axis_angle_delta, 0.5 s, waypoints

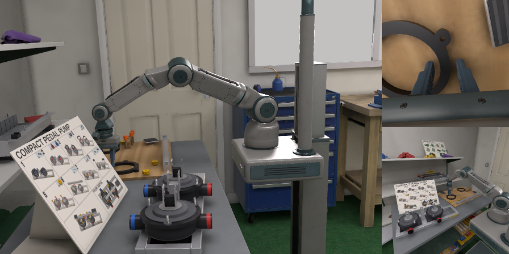R 713 26 894, 0 0 -100, 99 -16 0, 33. Base. Camera 434 1627 1399, -5 -97 -22, -100 6 -4

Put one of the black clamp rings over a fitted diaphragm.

position: -0.1 0.0 -0.2; rotation: 0.33 -0.62 -0.71 0.3; gripper: 0.0
base: 0.0 0.0 0.0
